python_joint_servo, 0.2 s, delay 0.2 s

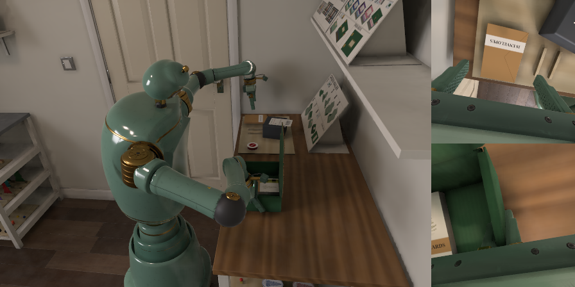R joints 94 25 -104 122 78 -103 135, 468 -67 19, 47 0 -88, 0 -100 0, 9. L joints 117 92 -100 71 124 -105 12, 404 682 127, 13 -1 -99, -1 -100 1, 109. Torso joints 237. Base. Camera 485 -972 845, -16 85 -51, 99 15 -7
right.servo_j([1.634, 0.444, -1.813, 2.130, 1.354, -1.790, 2.358])
right.gripper.move(0.009)
left.servo_j([2.035, 1.601, -1.744, 1.243, 2.171, -1.831, 0.212])
left.gripper.move(0.109)
torso.move(0.237)
base.move(0.000, 0.000, 0.000)

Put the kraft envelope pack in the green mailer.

right.servo_j([1.626, 0.443, -1.821, 2.131, 1.333, -1.792, 2.367])
right.gripper.move(0.000)
left.servo_j([2.032, 1.597, -1.742, 1.229, 2.160, -1.825, 0.201])
